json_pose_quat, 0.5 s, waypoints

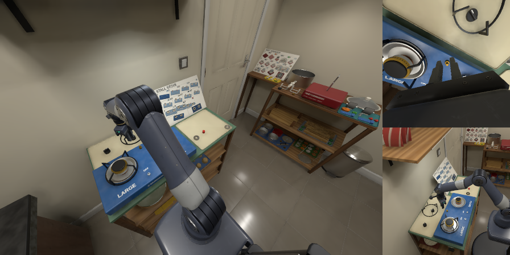R 605 59 158, -1 0 -100, 71 -70 -1, 21. Base. Camera 4 101 729, 54 -46 -71, -64 -76 0
{"arm": {"position": [0.605, 0.059, 0.158], "rotation": [0.001, -0.923, -0.385, 0.005], "gripper": 0.021}, "base": [0.000, 0.000, 0.000]}

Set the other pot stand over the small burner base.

{"arm": {"position": [0.732, -0.008, 0.109], "rotation": [0.000, -0.923, -0.385, 0.000]}}
